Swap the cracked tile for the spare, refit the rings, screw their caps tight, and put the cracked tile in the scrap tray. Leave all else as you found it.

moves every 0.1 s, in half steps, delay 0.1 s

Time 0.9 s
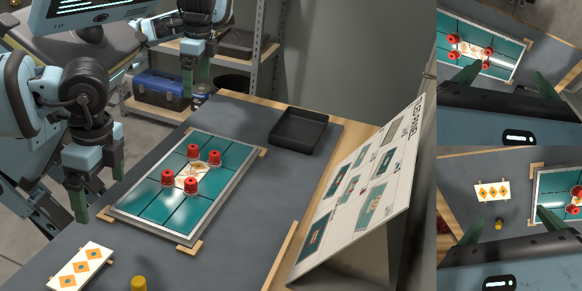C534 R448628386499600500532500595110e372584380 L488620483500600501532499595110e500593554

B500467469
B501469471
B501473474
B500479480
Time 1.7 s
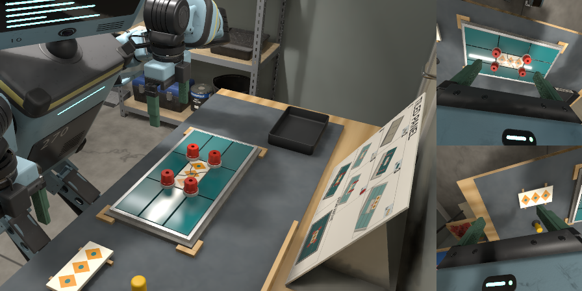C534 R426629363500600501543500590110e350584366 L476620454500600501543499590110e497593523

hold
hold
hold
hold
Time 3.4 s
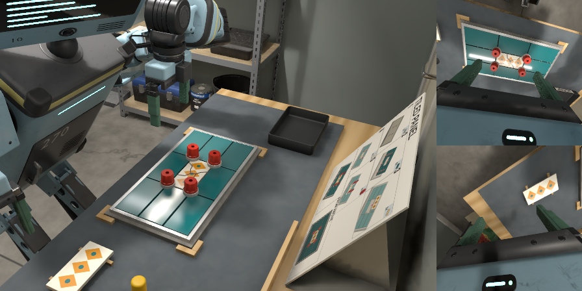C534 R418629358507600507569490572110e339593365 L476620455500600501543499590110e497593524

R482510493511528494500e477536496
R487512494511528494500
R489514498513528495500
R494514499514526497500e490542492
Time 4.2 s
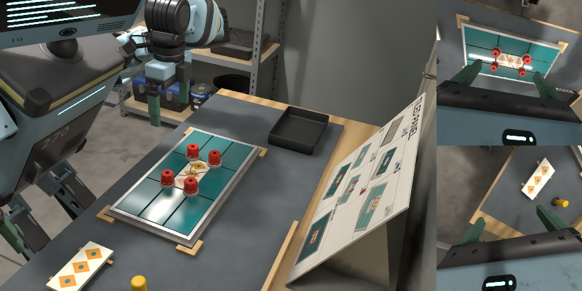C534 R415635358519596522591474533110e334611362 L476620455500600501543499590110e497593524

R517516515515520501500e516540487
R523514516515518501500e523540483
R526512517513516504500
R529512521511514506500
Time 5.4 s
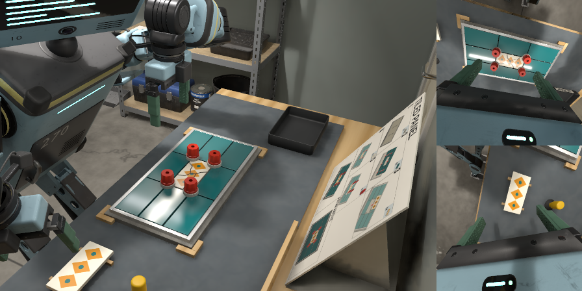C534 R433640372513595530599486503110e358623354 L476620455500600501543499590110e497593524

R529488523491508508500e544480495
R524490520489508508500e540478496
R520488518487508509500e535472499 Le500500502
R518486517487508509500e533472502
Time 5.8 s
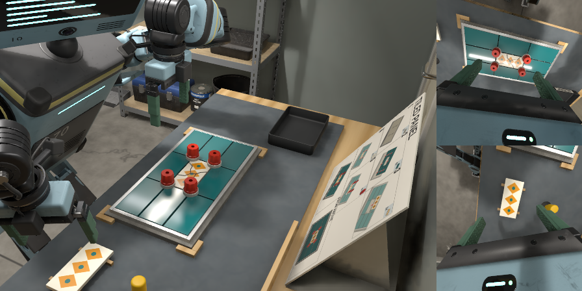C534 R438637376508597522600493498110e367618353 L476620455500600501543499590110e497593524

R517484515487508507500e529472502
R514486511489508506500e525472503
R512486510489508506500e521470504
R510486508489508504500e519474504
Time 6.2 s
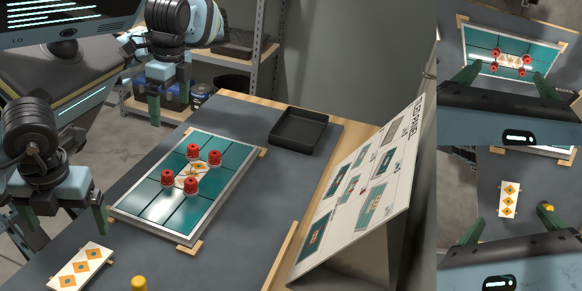C534 R442634379503599513600498492110e373611354 L476620455500600501543499590110e497593524

R507488507489508504500e517476505
R507490505489508504500e511478504
R507490505490506502500e513478506
R505492503492504502500e509484504
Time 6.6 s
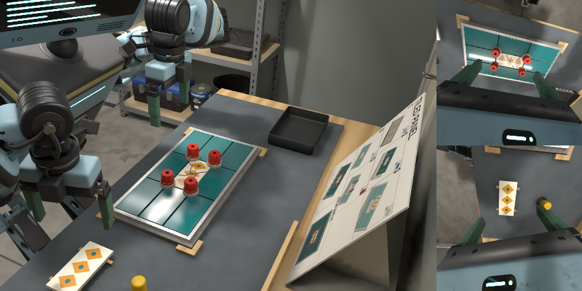C534 R444631381501600504599500486110e376606355 L476620455500600501543499590110e497593524

R502494502494504501500e505488503
R500494502496504501500e500490502
hold
hold
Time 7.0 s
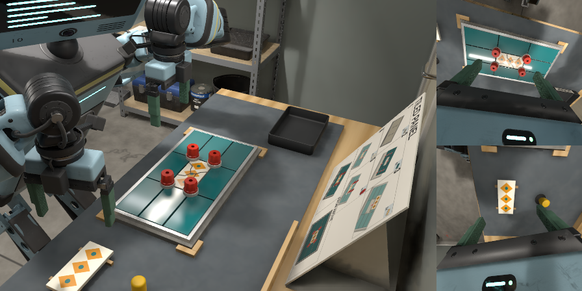C534 R444630381500600500599500483110e377604356 L476620455500600501543499590110e497593524

hold
L505514507500516500460e503494516
L511528514500534500460e506488531
L519544525500556500460e509486547
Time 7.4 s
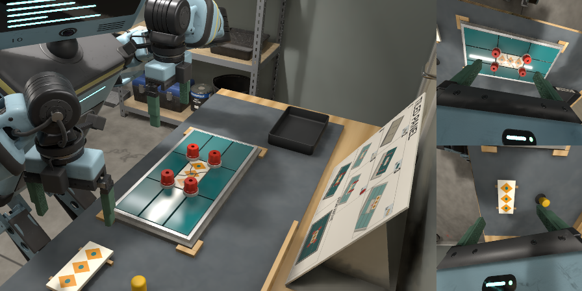C534 R444630381500600500599500483110e377604356 L478623456500600501553499585096e497592527

R502500500 L525558532500574500460e518510549
L528568537500582500462e528542548
L530572539500586500500e529554543
L530568537500584500500
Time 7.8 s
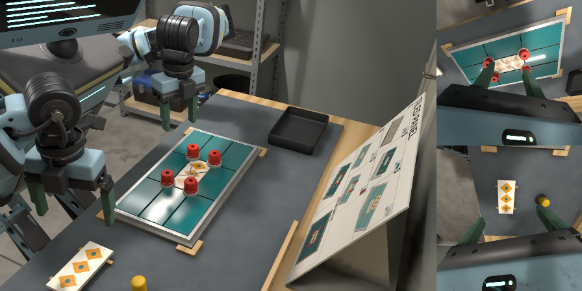C534 R444630381500600500599500483110e377604356 L482635463500600501588500548045e502598537

L525564534500578500500
L519550525500560500500
L514532518500540500500
L506514509500520500500
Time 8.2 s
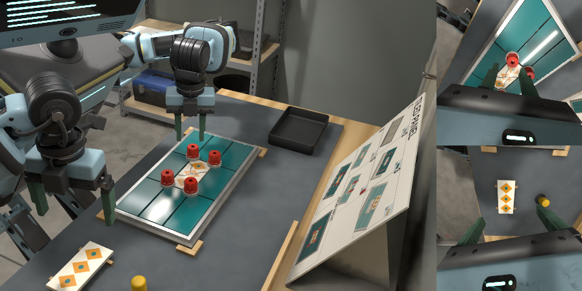C534 R444630381500600500599500483110e377604356 L487647469500600500600500498043e506608544

hold
hold
hold
hold
L502518500
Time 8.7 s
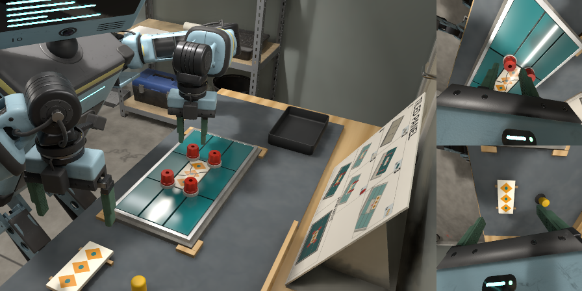C534 R444630381500600500599500483110e377604356 L487649470500600500600500493043e506608544

L502536502502500500500
R500500500 L502544502
L502538500
L500522500
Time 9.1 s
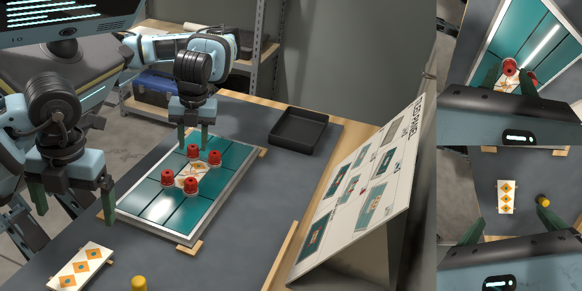C534 R444630381500600500599500483110e377604356 L488656470500600501600500493043e506613544

hold
hold
L500500500500500500460
L500500500500500500460
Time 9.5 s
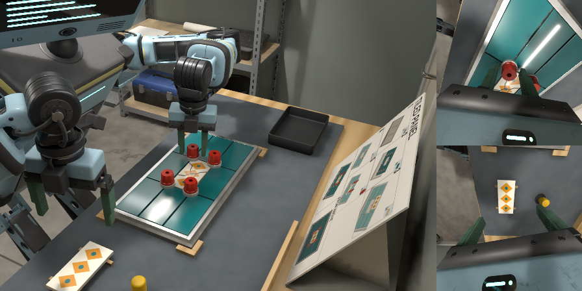C534 R444630381500600500599500483110e377604356 L488657470500600501600500493043e507613544

L500500500500500500460
L500500500500500500471
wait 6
L502500502
hold
hold
hold
L502500502500452498500e498486502
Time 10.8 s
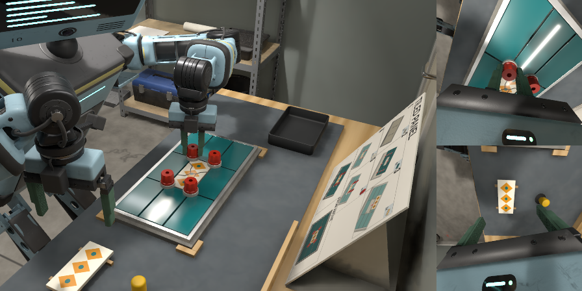C534 R444630381500600500599500483110e377604356 L488657470500600501600500493028e507613544

L502500502500402498500
L502500502500382498500
Re498500500 L502500502500380498500e496484503
L502500500500380498500
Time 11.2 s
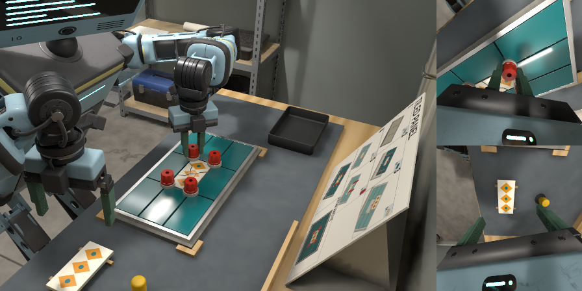C534 R444630381500600500599500483110e377604356 L488657470500600501582500558028e506610545

L500500500500380498500
L500500500500380498500e496480503
L500500500500382498500
L500500500500382498500
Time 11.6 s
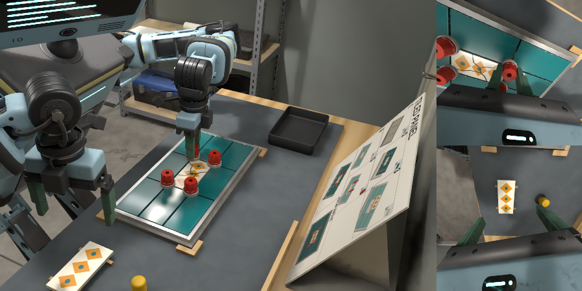C534 R444630381500600500599500483110e377604356 L488657471500600501507499600028e506606545

L500500500500382498500e496482501
L500500500500382500500
L500500500500380500500e494476499
L500500498500380500500
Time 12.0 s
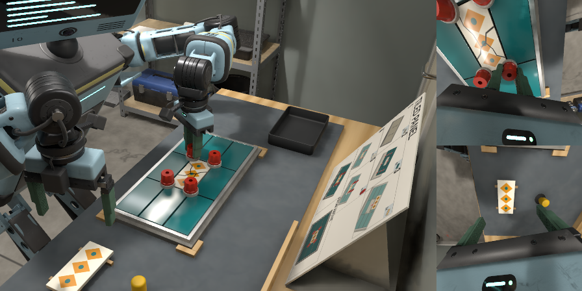C534 R444630381500600500599500483110e377604356 L488657471500600500427499568028e505603546

L500500498500382500500
L500500498500382500500e494480499
L500500498500382500500
L500500498500382500500
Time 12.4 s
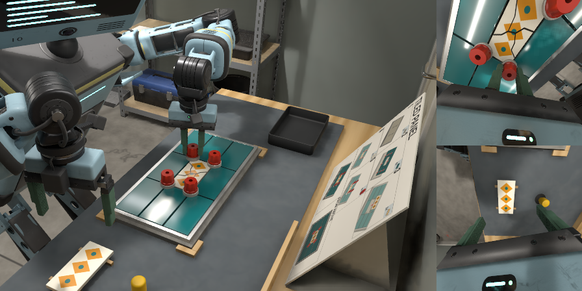C534 R444630381500600500599500483110e377604356 L488657471500600501401500487028e503598546

L500500498500380500500e491474498
L500500498500380500500
L500500498500382500500
L500500498500382500500e489474498
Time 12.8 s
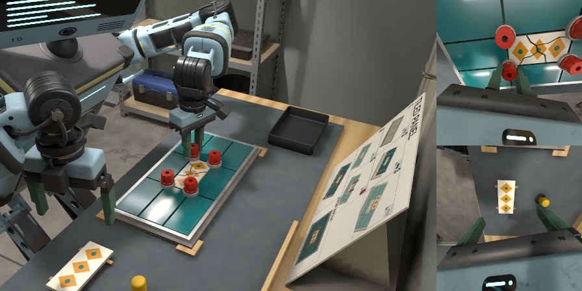C534 R444630381500600500599500483110e377604356 L488657471500600501448501415028e502593546

L500500498500380500500
L500500498500380500500
L500500498500380500500
L500500498500382500500e483466495
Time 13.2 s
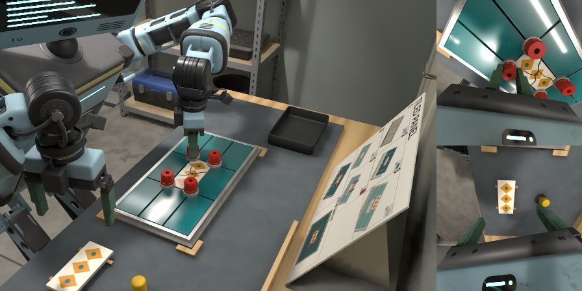C534 R444630381500600500599500483110e377604356 L488657471500600501534501406028e499588545

L500500498500390500515
L500500498500430500511
L500498500500474500500
hold
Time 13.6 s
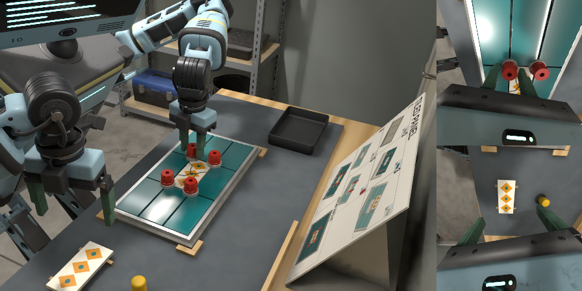C534 R444630381500600500599500483110e377604356 L488657470500600501583501445039e497583545

L500500500500508500500
L500500500500550500500
L500500500500594500500
L500500502500616500500
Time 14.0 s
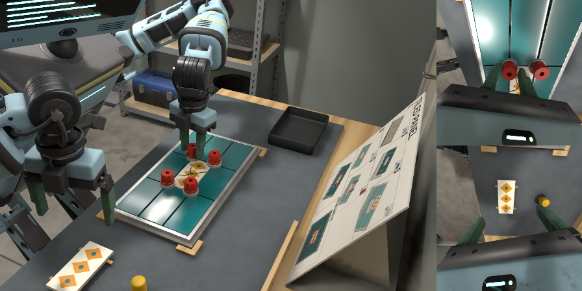C534 R444630381500600500599500483110e377604356 L488657471500600501559501419039e498586545

L502502500500620500500
L500502500500620500500e511524502
L500500500500620500500
L500498500500620500500
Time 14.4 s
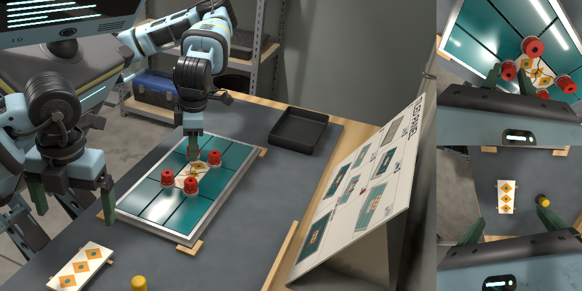C534 R444630381500600500599500483110e377604356 L488657471500600501485501401039e501592546

L502500500500618500500e508520500
L500502500500618500500
L500500500500620500500
L500502502500620500500
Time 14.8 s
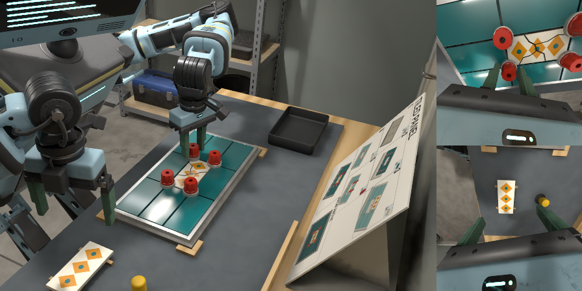C534 R444630381500600500599500483110e377604356 L488657470500600501414500450039e503597546

L500500500500620500500e506520501
L500500500500618500500
L500500500500618500500
L502500500500620500500e504514499
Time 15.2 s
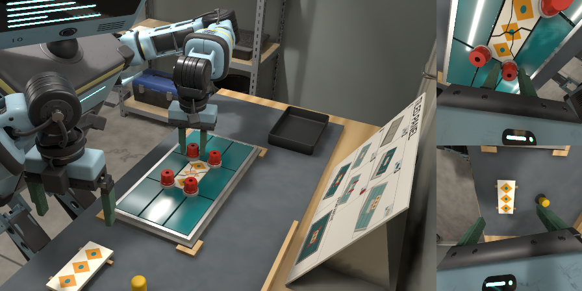C534 R444630381500600500599500483110e377604356 L488657470500600501406500535039e505602546

L500500500500620500500
L500500500500618500500
L500502502502620500500
L500500502502620500500e504516497
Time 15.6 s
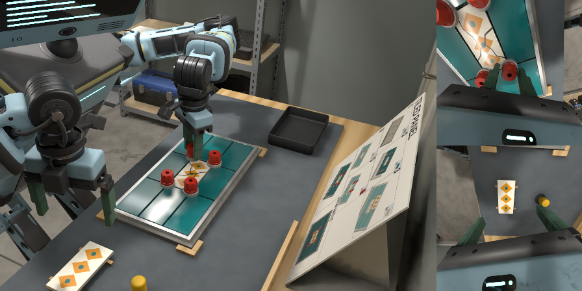C534 R444630381500600500599500483110e377604356 L488657470500600501469499595039e506606545

Re504506499 L500500500500620500500
L500500500500620500500e502512498
L500502500500620500500
L500498498500620500500
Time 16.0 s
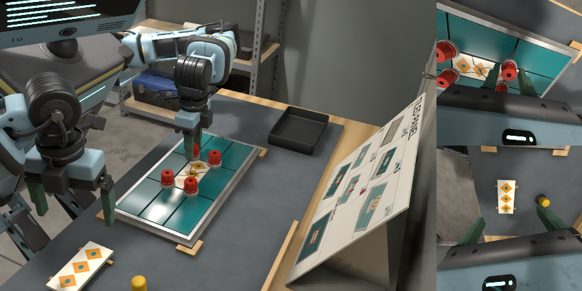C534 R444630381500600500599500483110e377605356 L488657471500600501555499584039e506609545

L500500500502618500500e504514497
L500500500502620500500
L500500500500612500461e502506500
L500502500500570500500
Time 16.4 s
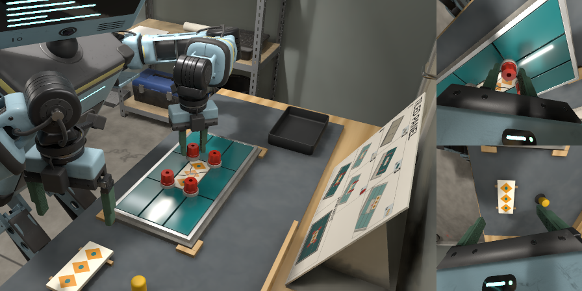C534 R444630381500600500599500483110e377605356 L488657470500600501599500510039e506612544

L500500500500524500500
hold
hold
hold
L502500500500450500500
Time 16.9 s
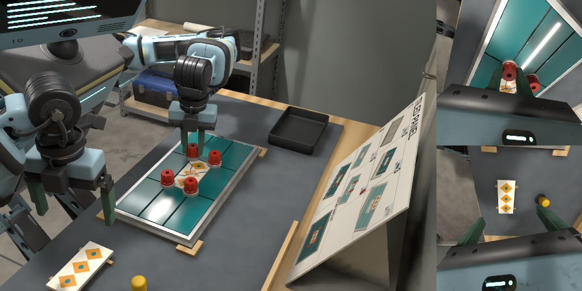C534 R444630381500600500599500483110e377605356 L488657470500600501600500490028e506612544

L502498500500402500500
L502498500500382500500
L502498500500380500500e497480505
L502498500500380500500
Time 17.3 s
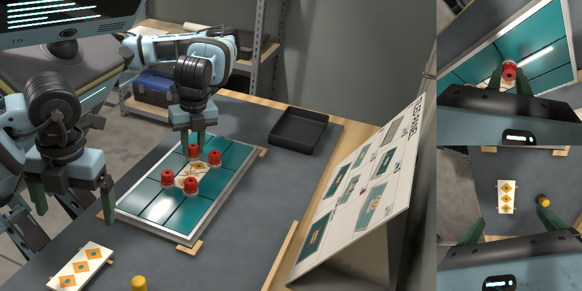C534 R444630381500600500599500483110e377605356 L488657471500600501583500555028e506610545

L502498500500380500500
L502498500500378498500
L502498500500378498500e496480503
L502498500500380500500
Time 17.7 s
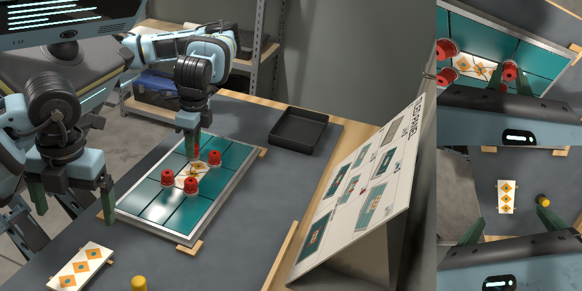C534 R444630381500600500599500483110e378605356 L488657471500600501509499600028e506607545

L502498500500380500500
L502498500500380498500e494476501
L500498500500380498500
L500498500500378500500
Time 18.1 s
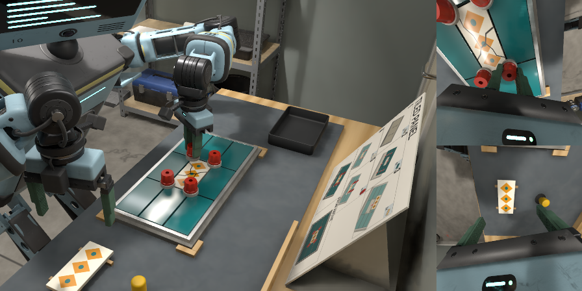C534 R444630381500600500599500483110e377605356 L488657471500600501428499570028e505603546

L500498500500380500500e494478501
L500498500500380498500
L500498500500382500500
L500498498500382500500e492474500
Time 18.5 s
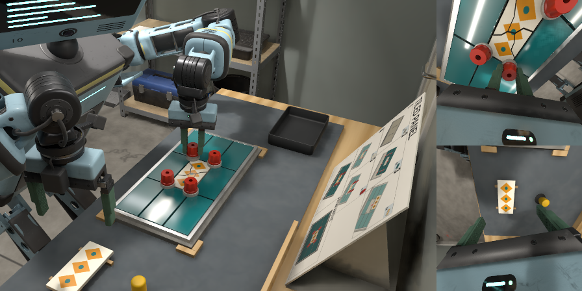C534 R444630381500600500599500483110e377605356 L488657471500600501401500487028e504599546

L500498498500380498500
L500498498500380498500
L500498498500380500500
L500498498500380498500e489474498
